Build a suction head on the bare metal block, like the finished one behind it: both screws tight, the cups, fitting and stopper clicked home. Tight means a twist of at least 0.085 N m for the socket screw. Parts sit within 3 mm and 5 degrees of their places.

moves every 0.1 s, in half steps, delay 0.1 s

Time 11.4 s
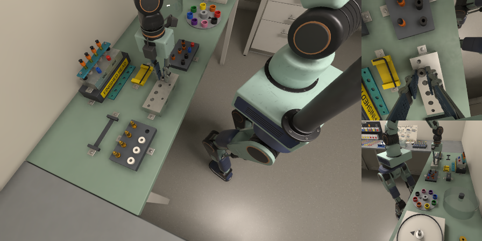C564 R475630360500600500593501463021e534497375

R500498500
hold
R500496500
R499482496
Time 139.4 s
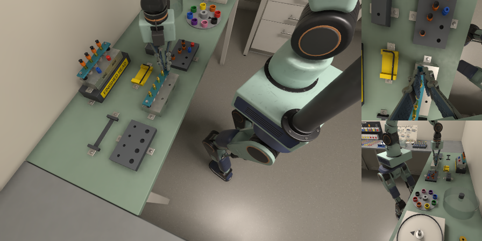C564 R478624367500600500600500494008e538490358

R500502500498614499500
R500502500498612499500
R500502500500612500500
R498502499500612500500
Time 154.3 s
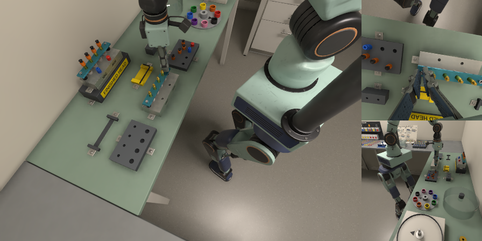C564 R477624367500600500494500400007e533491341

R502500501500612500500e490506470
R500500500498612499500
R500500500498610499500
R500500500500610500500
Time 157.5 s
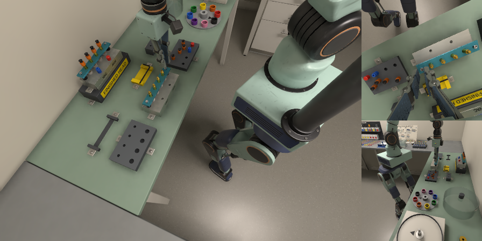C564 R478618367500600500458500409014e536489336

R500500500500390500500
R500500500500388500500
R500500500500388500500
R500500500502388501500e505498512
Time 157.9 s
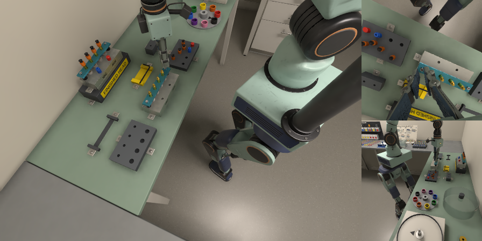C564 R478618367500600500539500408014e537489341

R500500500502388501500
R501500498500388500500
R500500500500388500500
R500500500500388500500
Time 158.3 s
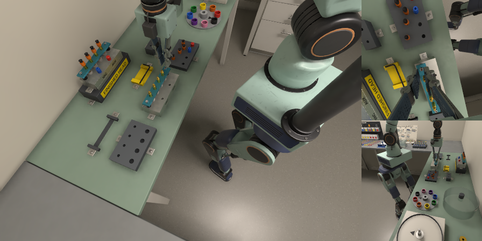C564 R478618367500600500595500468014e538488345

R500500500500390500500
R500500500500388500500
R500500500500388500500e502500509
R500500500500390500500
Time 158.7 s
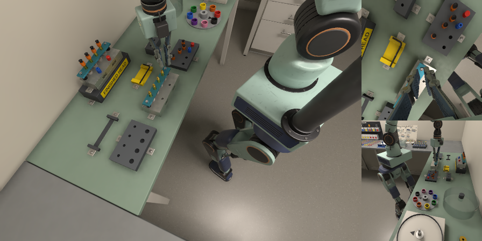C564 R478618367500600500587500548014e539488349

R500502500500396500500
R500518500500434500500
R500534500500476500500
R500532500
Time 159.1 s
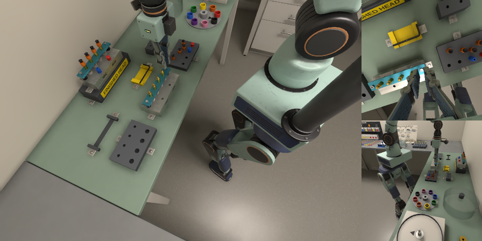C564 R478620367500600500545500590014e539488351

R500520500500500500486
hold
R500502500
hold
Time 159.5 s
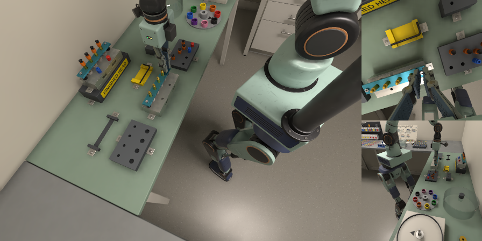C564 R478624367501600500544500590008e536490352

hold
hold
hold
hold
R500500500500548500500
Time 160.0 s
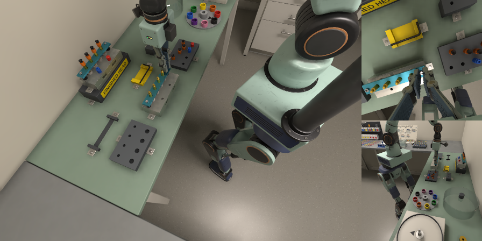C564 R478624367501600500544500590007e536490352

R500500500500594500500
R500500500500610500500
R499500502500610500500
R499500502500610500500
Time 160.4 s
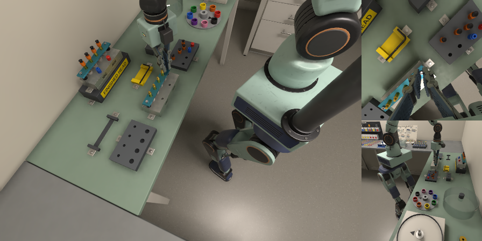C564 R478624367500600500585500553007e535490350

R499500502500612500500
R499500502500612500500
R499500502500610500500e491502472
R501500502500614500500
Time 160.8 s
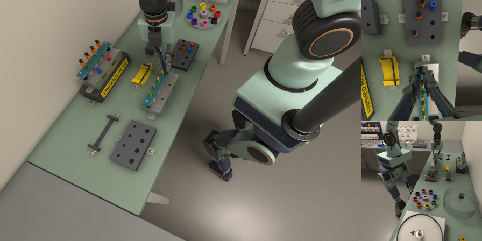C564 R478624367500600500596500474007e534490346

R502500501500612500500
R502500501500612500500
R502500501501612498500
R502500501499612498500e488508469
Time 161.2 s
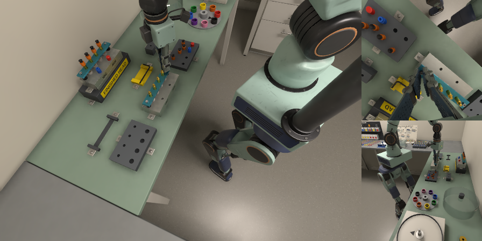C564 R477624367499600500544500410007e533490340

R502500501498612499500
R502500501500610500500
R502500501501610498500
R502500501501612498500e487510465
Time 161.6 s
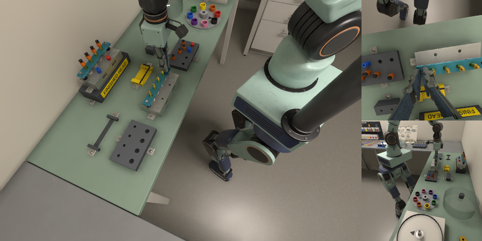C564 R477624367500600500463500407007e531492335

R502500499500612500500
R502500499500610500500e487514461
R502500499498612499500
R501502498500612500500
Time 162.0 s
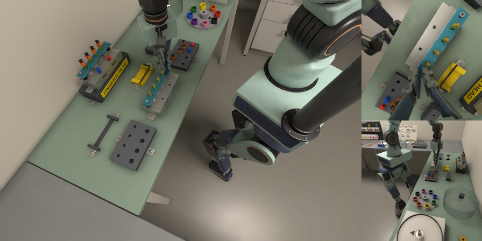C564 R477624367500600500406500465007e528494327

R501502498501610498500
R501502498501610498500e482526453
R501502498500610500500
R500502500500612500500
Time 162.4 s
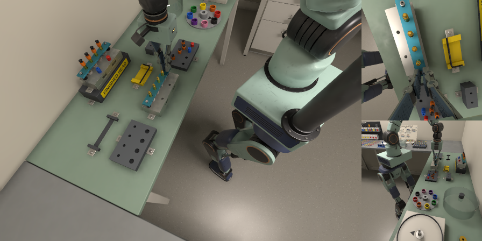C564 R478624368500600500411500546007e525498318

R500502500500606500510e480534455
R500502500500566500506
hold
hold
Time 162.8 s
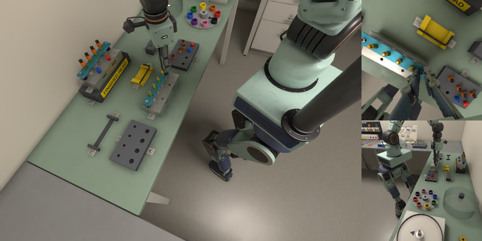C564 R478624367500600500462500592018e522504310

R500500500501500498500
hold
R500500500500500500500
hold
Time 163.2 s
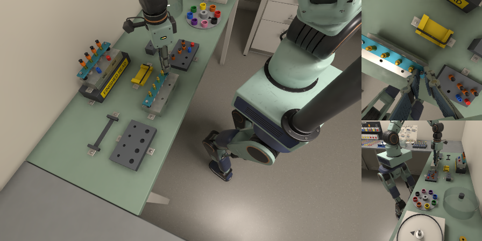C564 R478624367500600500463500593014e522504310

hold
R500474500
R500454500500492500500
R500464500500454500500
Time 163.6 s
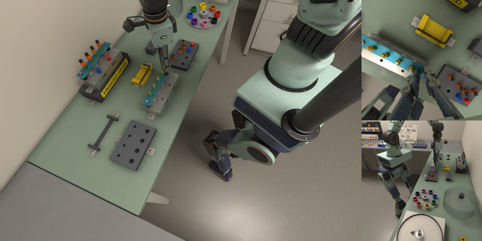C564 R478622367500600500463500593014e523503310

R500488500500412500500
R498500499500392500500
R500500500500390500500e517476542
R500498500500390500500
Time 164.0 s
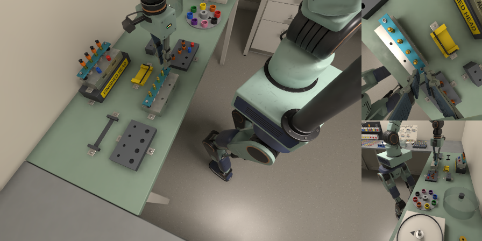C564 R478618367500600500420500560014e529497317

R500500500500388500500
R500500500500390500500
R500500500500390500500e513486533
R500500500500390500500
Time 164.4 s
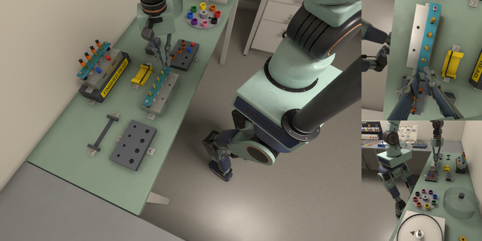C564 R478618367500600500402500482014e532493326

R500500500500390500500
R500500500500390500500
R500500500500390500500e509492526
R500500500500390500500
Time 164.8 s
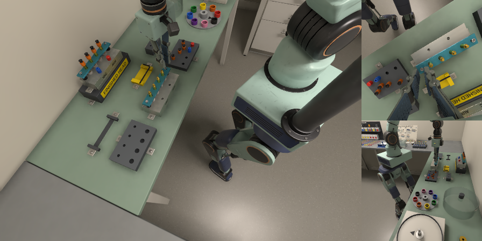C564 R478618367500600500447500415014e535490333

R500500500500388500500
R500500500500388500500
R500498500500390500500e506496516
R500498500500390500500
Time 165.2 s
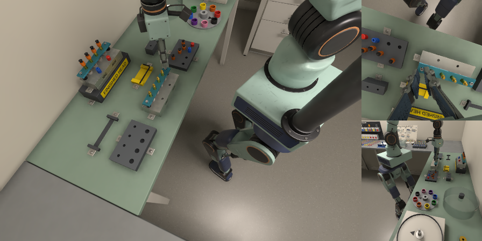C564 R478618367500600500528500404014e536489338

R500500500500390500500
R500502500500390500500
R500500500500388500500
R500500500500390500500
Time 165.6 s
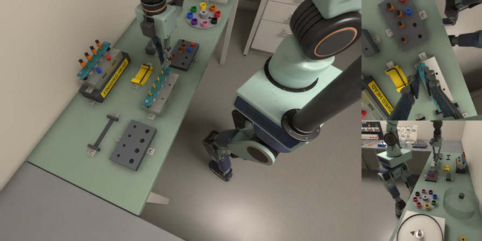C564 R478618367500600500589500455014e537488342

R500500500500388500500
R500500500500388500500e505498510
R500500500500388500500
R501500498500390500500
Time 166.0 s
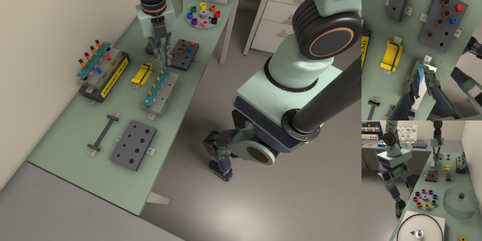C564 R478618367500600500593500536014e538488346

R500502500500396500500
R500518500499434502500
R500534500
R500534500500498500500
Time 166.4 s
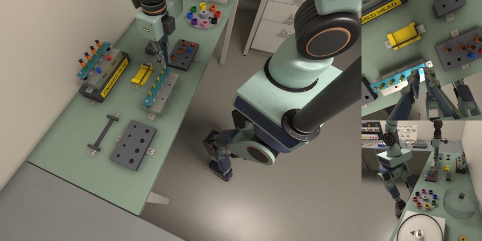C564 R478619367500600500549500587014e538488349

R500520500500500500486
R500510500
hold
hold
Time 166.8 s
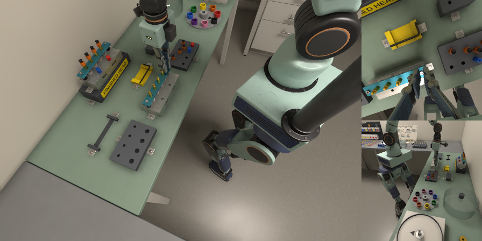C564 R478624367500600500547500588008e535490350

hold
hold
hold
hold
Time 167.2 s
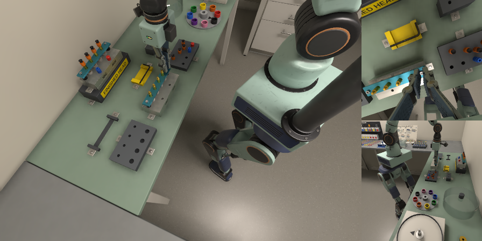C564 R478624367500600500547500588007e535490350

R500500500500546500500
R500500500500590500500
R500500500500606500500
R500500500500608500500
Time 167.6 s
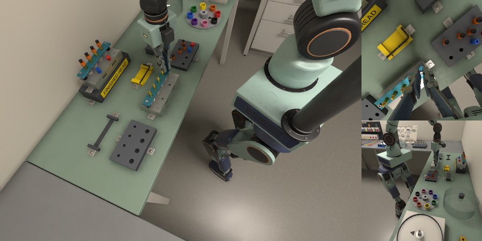C564 R478624367500600500580500561007e535490349

R500500500498608499500
R500500500498606499500e491504474
R500500500500608500500
R500500500501608498500
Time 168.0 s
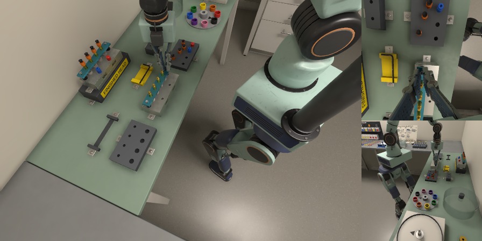C564 R478624367500600500599500484007e534490344

R500500500500606500500
R500500500500608500500
R500500500498608499500e489506472
R500500500498606499500
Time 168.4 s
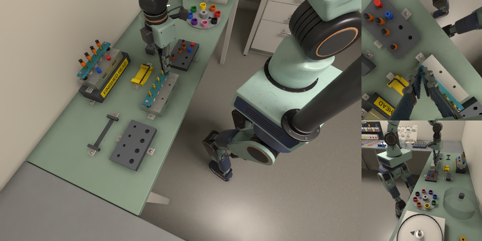C564 R478624367500600500556500417007e532491339

R500500500500606500500
R500500500500606500500
R500500500500592500500
R500500500500576500500e491508474
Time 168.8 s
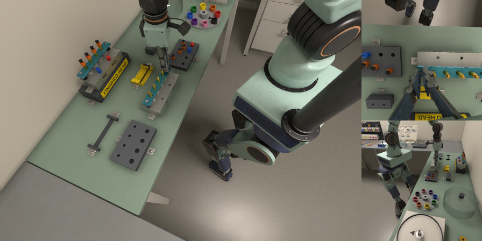C564 R478624367500600500482500402007e530492334

R500500500500570500500
R500500500500570500500
R500500500498568499500
R500500500498568499500
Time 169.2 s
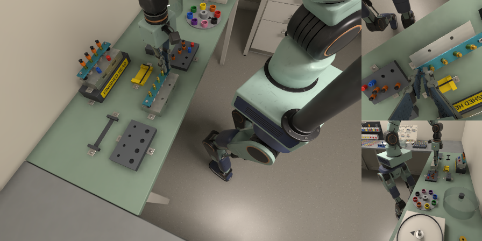C564 R478624367500600500434500425007e529494329

R500500500500568500500e490512470
R500500500501568498500
R500500500501570498500
R500500500500570500500
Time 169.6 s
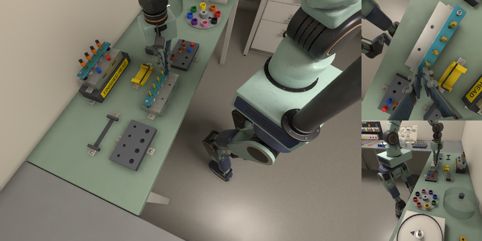C564 R477624367500600500406500467007e527496323

R500500500500570500500
R500500500500570500500
R500502500500570500500e489520468
R500502500500570500500
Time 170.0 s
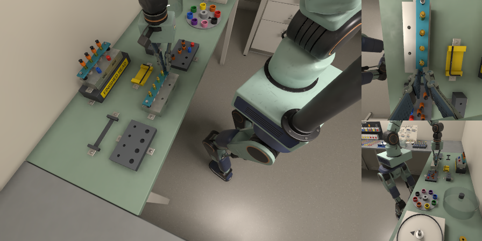C564 R477624367500600500402500518008e525498318

R500502500501570498500
R500502500501566498500
R502502501500542500500
hold
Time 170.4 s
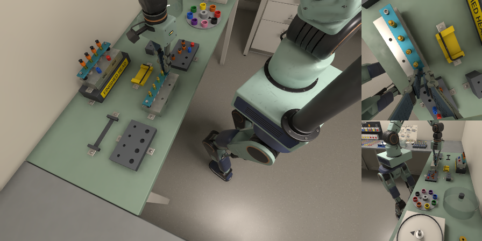C564 R477624367500600500421500561008e522503312

R502502501500502500500
hold
R500502500500500500510
R500502500500500500505
hold
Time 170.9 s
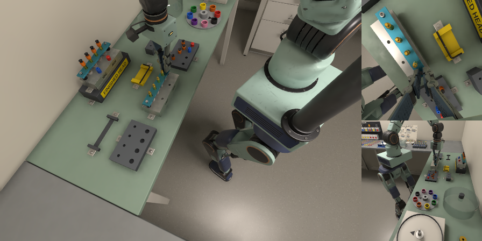C564 R477624367500600500423500564009e522503311

hold
R500496500
R502480501
R501464502
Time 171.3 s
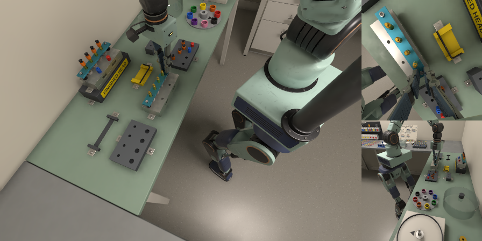C564 R477624367500600500423500564013e523503311

R502458509500496500500
R503464518501492498511e511490505
R510476545500484500500e500490523
R519490570500474500500
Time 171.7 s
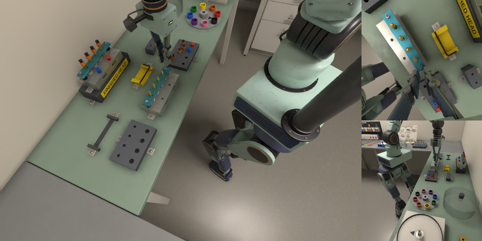C564 R478616369500600500421500562014e527500312

R521500585500468500500
R518510580500470500500
R514528558500478500500
R510546536502486501500
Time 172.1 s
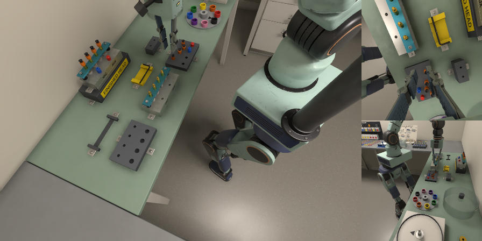C564 R482616385500600500410500544024e523498324

R504554516
R501548504
R500526500500500500500
hold
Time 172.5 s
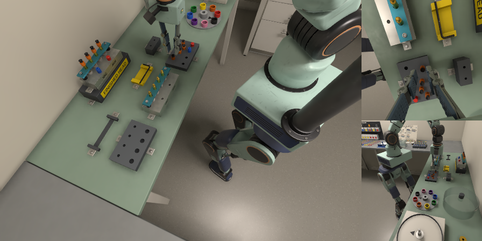C564 R483626390500600500407500538024e517502329

hold
R500500500
hold
R500510500
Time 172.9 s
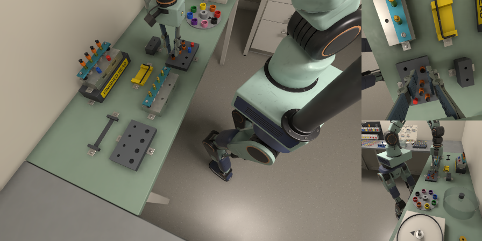C564 R483627390500600500407500538024e516502329

R499524504
R498532506
R499532502
R500522500
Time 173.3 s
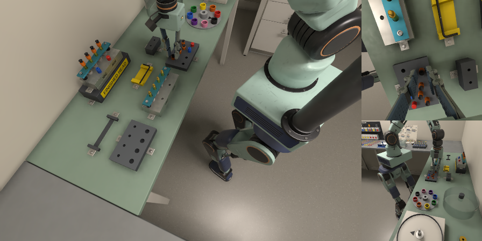C564 R483632391500600500407500538024e513504331

R500510500
R500502500
hold
R500500500500500500476
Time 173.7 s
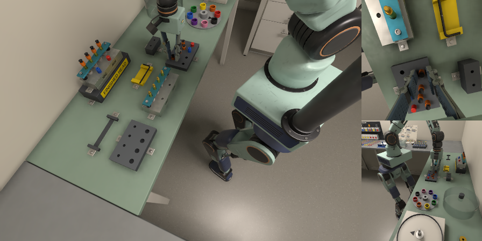C564 R483634391500600500407500538024e512506332

R500500500
hold
hold
hold
